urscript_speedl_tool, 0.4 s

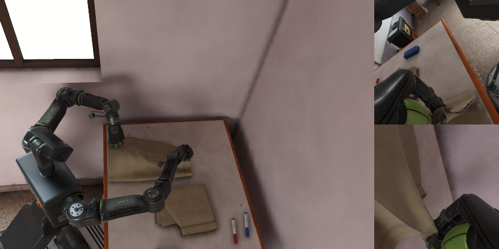R 202 1566 1040, 60 79 7, -18 5 98, 0, tips 17 38 123, 20 53 126, 4 46 125, -12 47 121, -28 49 110. L -206 1458 1011, 0 100 0, -30 0 95, 1, tips 14 -36 124, 22 -51 126, 6 -53 126, -13 -47 122, -27 -49 109. Base. Camera 1673, 10 77 63, 99 -13 0

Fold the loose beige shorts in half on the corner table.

speedl(in_tool([0.014, 0.073, 0.022, 0.03, -0.01, -0.02]), a=5) # right
rq_move(255) # right
set_thumb([0.000, 0.000, 0.000]) # right
set_index([0.000, 0.000, 0.000]) # right
set_middle([0.000, 0.000, 0.000]) # right
set_ring([0.000, 0.000, 0.000]) # right
set_little([0.000, 0.000, 0.000]) # right
speedl(in_tool([-0.014, 0.123, 0.052, 0.01, 0.01, -0.08]), a=5) # left
rq_move(255) # left
set_thumb([0.000, 0.000, 0.000]) # left
set_index([0.000, 0.000, 0.000]) # left
set_middle([0.000, 0.000, 0.000]) # left
set_ring([0.000, 0.000, 0.000]) # left
set_little([0.000, 0.000, 0.000]) # left
set_base([0.000, 0.000, 0.000])
